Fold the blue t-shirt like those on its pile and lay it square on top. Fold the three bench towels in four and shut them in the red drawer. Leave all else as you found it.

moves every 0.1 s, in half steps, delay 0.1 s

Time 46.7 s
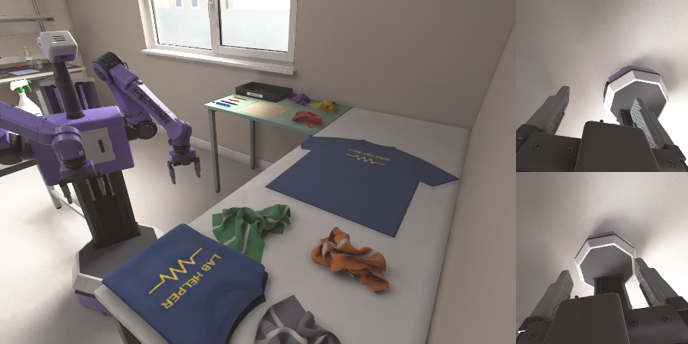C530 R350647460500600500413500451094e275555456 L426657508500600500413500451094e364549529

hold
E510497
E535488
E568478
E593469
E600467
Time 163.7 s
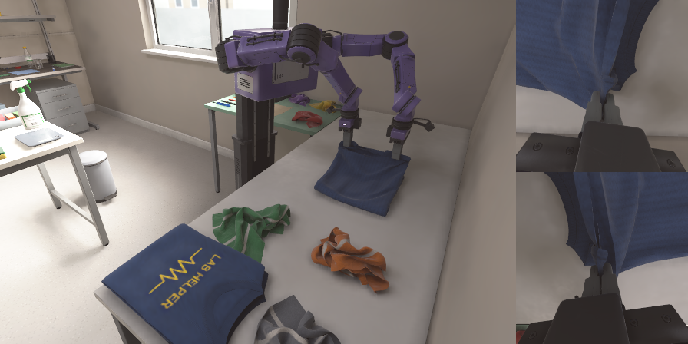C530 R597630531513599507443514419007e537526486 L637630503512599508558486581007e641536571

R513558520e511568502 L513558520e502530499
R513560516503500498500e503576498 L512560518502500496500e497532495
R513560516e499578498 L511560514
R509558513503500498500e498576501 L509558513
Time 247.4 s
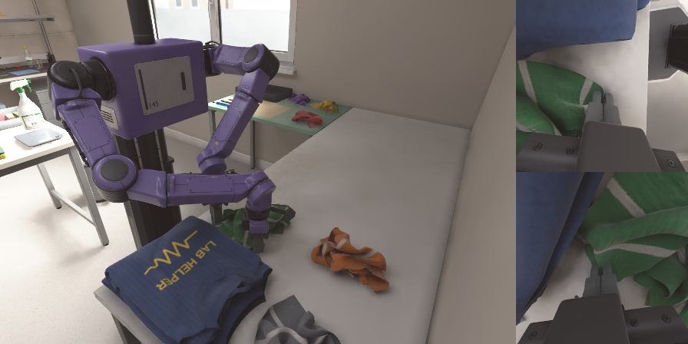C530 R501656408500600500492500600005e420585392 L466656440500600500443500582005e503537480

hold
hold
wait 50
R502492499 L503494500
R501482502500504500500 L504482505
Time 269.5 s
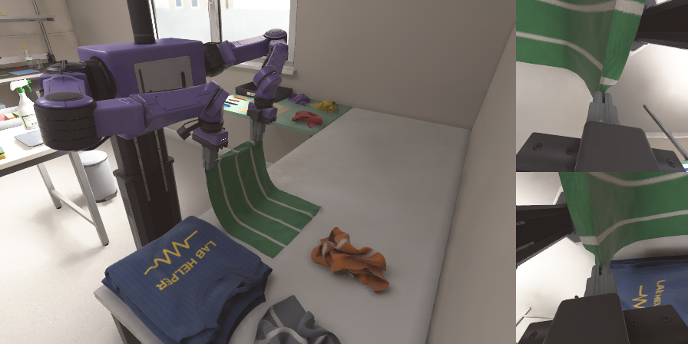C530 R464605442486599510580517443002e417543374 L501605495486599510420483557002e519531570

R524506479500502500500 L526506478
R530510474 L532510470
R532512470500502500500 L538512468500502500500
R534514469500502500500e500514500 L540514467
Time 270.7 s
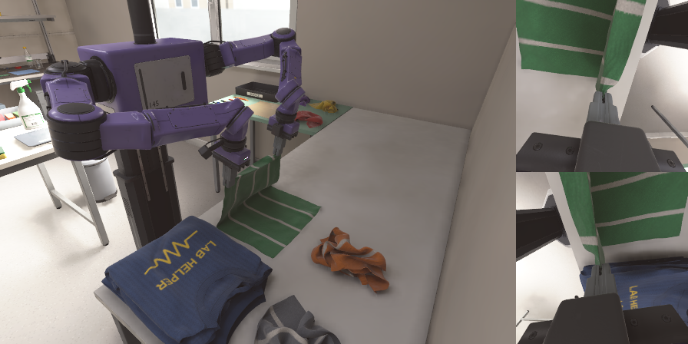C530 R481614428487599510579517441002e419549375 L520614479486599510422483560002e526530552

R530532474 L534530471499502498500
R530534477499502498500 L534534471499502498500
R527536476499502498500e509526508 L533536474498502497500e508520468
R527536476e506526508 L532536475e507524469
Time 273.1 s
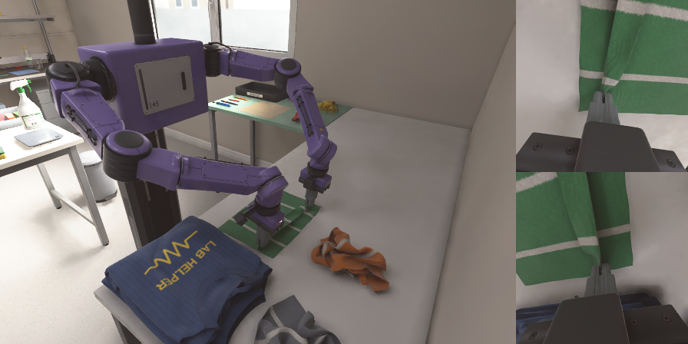C530 R505652408493600507575510435002e431569390 L547652456493600507425490565002e527553520

R506512495 L506512495
R503506498499502498500 L504506499
hold
hold
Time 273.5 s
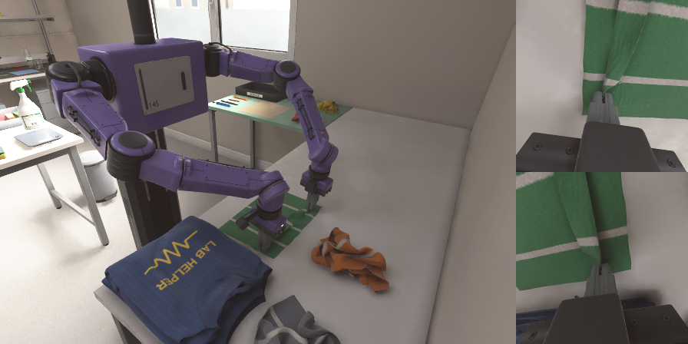C530 R506653408494600506575509434002e431570391 L548653456493600506425491565002e527554520

hold
R502500499500500500510 L500502500500500500510
R503500498 L502502499
R505500496 L505502496
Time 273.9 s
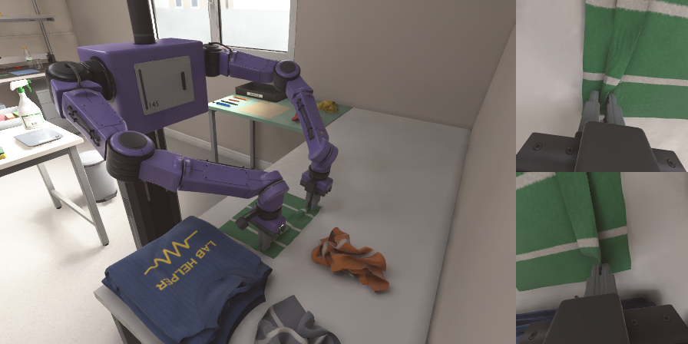C530 R506653407494600506575509434012e431570391 L548653456493600506425491565012e527554520

R506500495500498500512 L506500495500500500512
R509500493 L508500494
R513500490e508508514 L509502493
R516502488 L514502489499498498500
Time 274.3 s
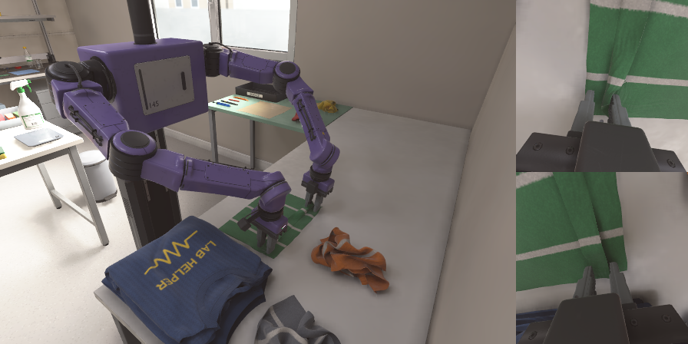C530 R508653406494600506575509435024e433570393 L550653455493600506425491565024e526555518

R519504485499498498500 L516502488
R525504483 L520502487499496498500
R528504481498496497500 L522504486499496498500
R531502481498496497500 L523502484498496497500
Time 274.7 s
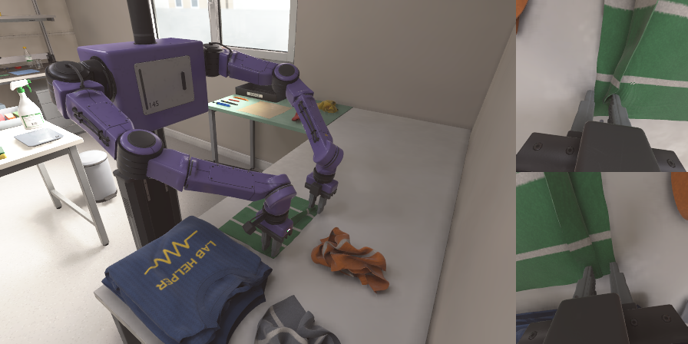C530 R511654403494600506576508436024e436571397 L553654453494600505423492564024e525557515

R531500478496496495500 L523502484496496495500
R533500477495496496500 L524500482496498495500
R534498476494496495500 L525500483495496494500
R531498478494496492500 L523498484495496494500
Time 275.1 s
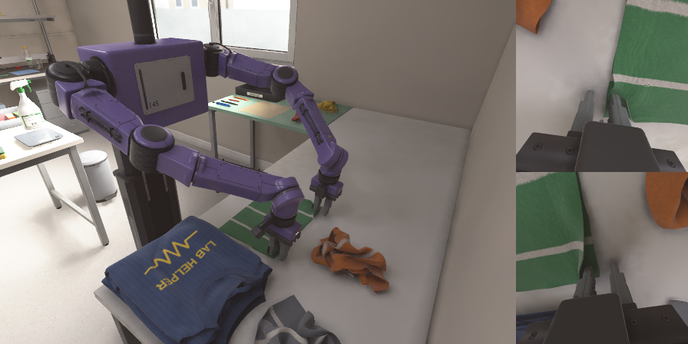C530 R517654399496600503578505438024e441570405 L557654450496600503422495562024e524558512

R527496482494496492505 L521496488494496492505
R519492488495496494500 L514490492495496494500
R511482494498496497505 L506482498498496497507
R506464498499496498500 L501464502499496498500e510480520
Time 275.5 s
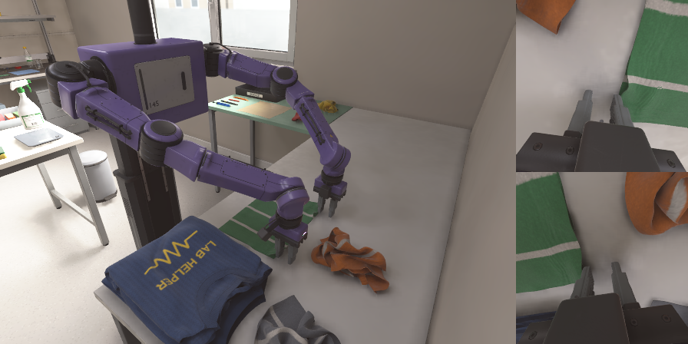C530 R521653397500600500580500440035e443569408 L560653448500600500420500560035e524557512

R502446499500496500504 L498446504500496500503e514470527
R500434500 L495432504500496500500
R498432501500496500500e485476458 L495430506
R501440502e488480471 L493442508500498500500
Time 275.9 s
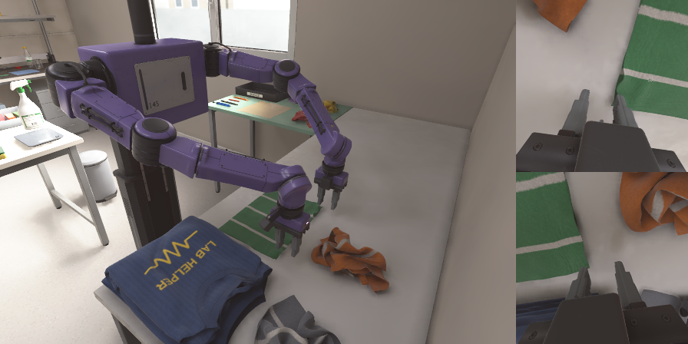C530 R521643397500600500581500441039e441565401 L560642449500600500419500558038e527551517

R501454502 L494456505
R500474500 L495476504
L498488501501500502503
hold
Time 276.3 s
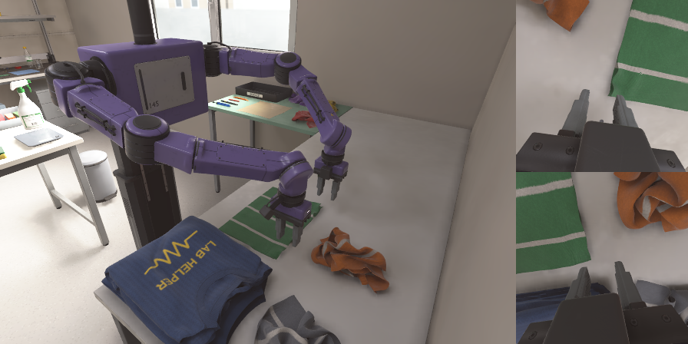C530 R522636397500600500582500442039e440563398 L559637450500600500419500558041e528547519

hold
hold
hold
hold
B496500500
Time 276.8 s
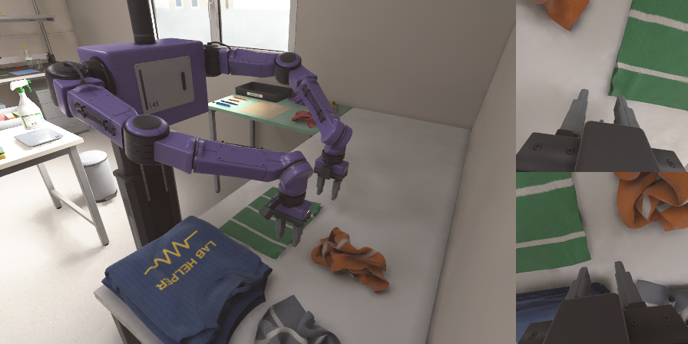C530 R522636397500600500582500442039e440563398 L559636450500600500419500558041e527547519

B484500500
B467500499
B454500499
B449500500
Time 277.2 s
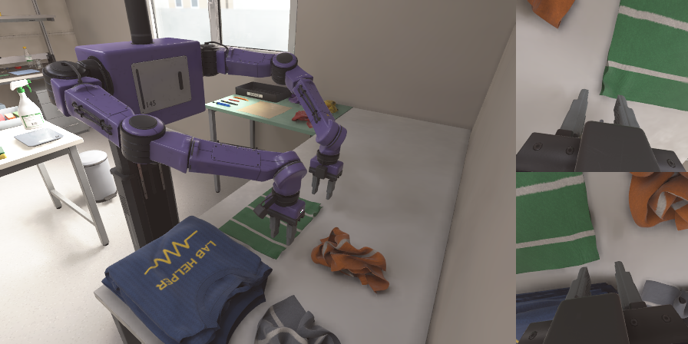C530 R514638403499600501581501442039e430563405 L551638455499600501419499558041e518547526

B452500500
B462500500
B479500500
hold
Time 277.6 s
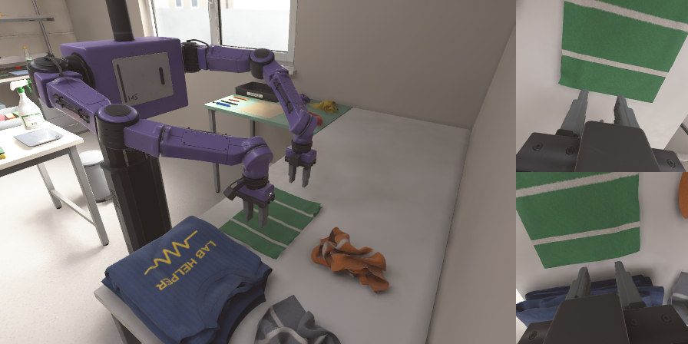C530 R499635414501600499581499442039e418563415 L536635467500600500419501558041e506547536

L509510493
hold
hold
hold
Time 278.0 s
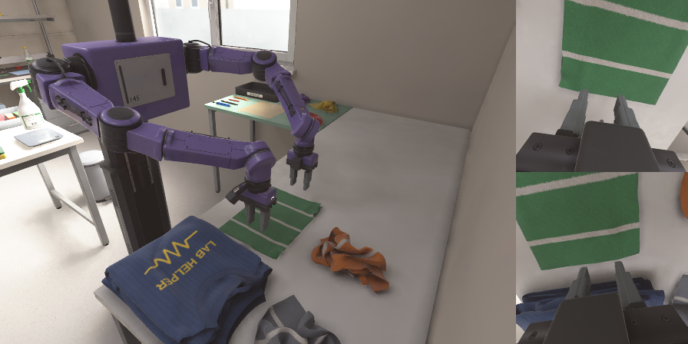C530 R500637413500600500581500442039e418563414 L538637466500600500419499558041e506547535

hold
hold
R502502499
R488498504499500498500
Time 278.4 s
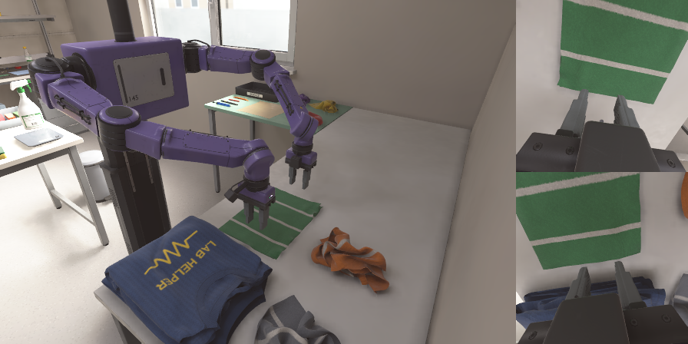C530 R500637413500600500581500442039e418563414 L538637466500600500419500558041e506547535

R473494511498500497500
R454492518495500494500
R438494525494500492500
R421494531493500491500e424492425
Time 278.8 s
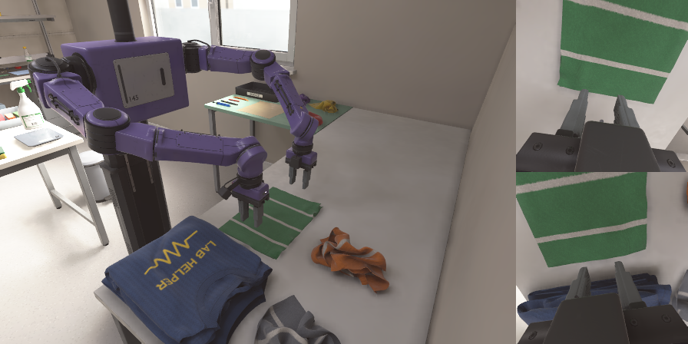C530 R493635416504600497581495442039e411561405 L537637466500600500419500558041e506547535

R410494537494500489500e420492430
R405494541493500488500e423494441
R404496539491500489500e425492449
R407496540491500489500e434494460
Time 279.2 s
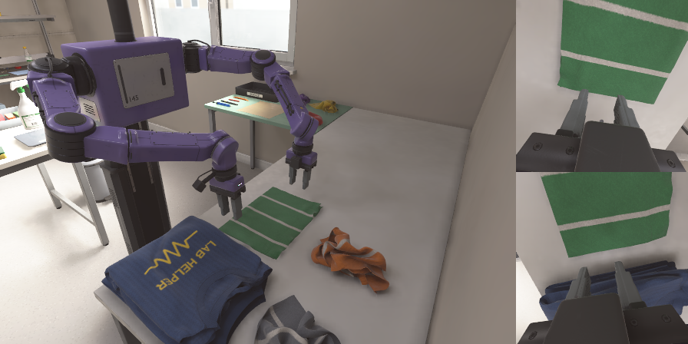C530 R475634423512599491581485443039e397560393 L537637466500600500419500558041e506547535

R408498538491500489500e436496466
R410498537491500489500e439494471
R409500536491500489500e443496476
R407502537490500487500e443500479
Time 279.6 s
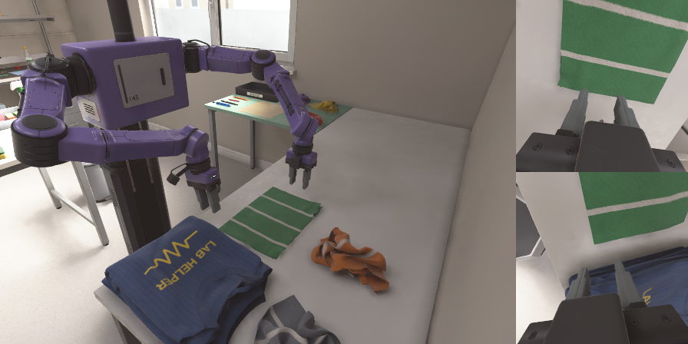C530 R461634429519597487579477444039e386559388 L537637466500600500419500558041e506547535

R407506540489500486500e448508485
R405516541488500484500e450520491
R404526542488500484500
R404538542488500484500
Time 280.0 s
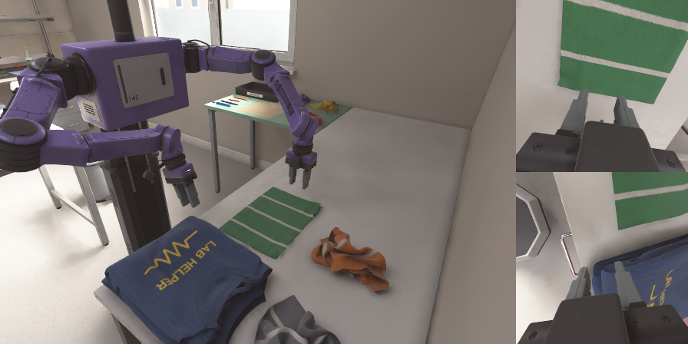C530 R442637437529593479576464446039e376562386 L537637466500600500419500558041e506547535

R408544538488500484500
R421552531488500484500e465550510
R431556526488500484500
R448566518488500481500
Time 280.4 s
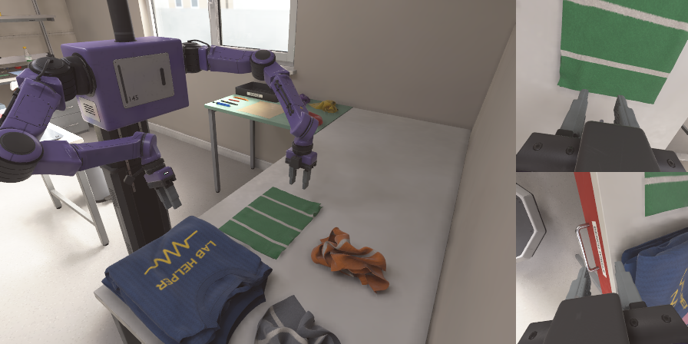C530 R429645442537589473572454449039e370570387 L537637466500600500419500558041e506547535

R460572511488500481500
R474578505488500481500
R482576504489500486500
R490566500491500489500
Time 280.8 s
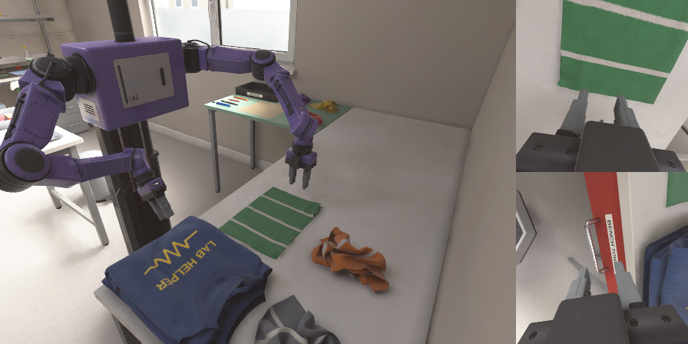C530 R423658443547582467566442452039e369578391 L537637466500600500419500558041e506547535

R494550499494500492500
R497530500
hold
hold
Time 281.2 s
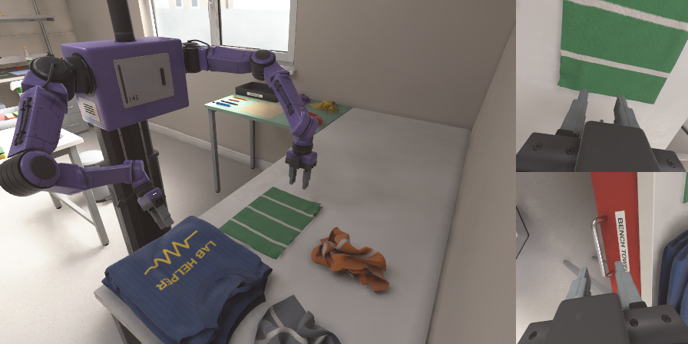C530 R423665443550579464564439454039e370582393 L537637466500600500419500558041e506547535

hold
R505506496e514494499
R509516493500500500497e524492499
R517528486501500502500
R521538481502500503497
